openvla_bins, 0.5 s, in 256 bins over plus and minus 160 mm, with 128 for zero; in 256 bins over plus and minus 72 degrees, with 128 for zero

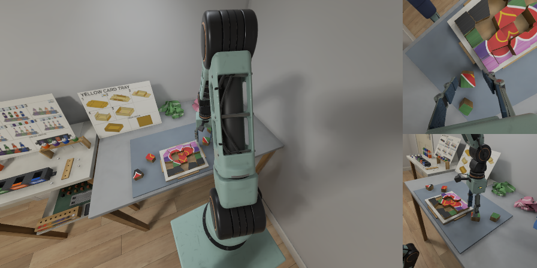R 19 26 815, 0 66 75, -100 1 -1, 71. Base. Camera 705, 0 -66 -75

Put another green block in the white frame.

139 122 142 128 133 134 131 128 128 128
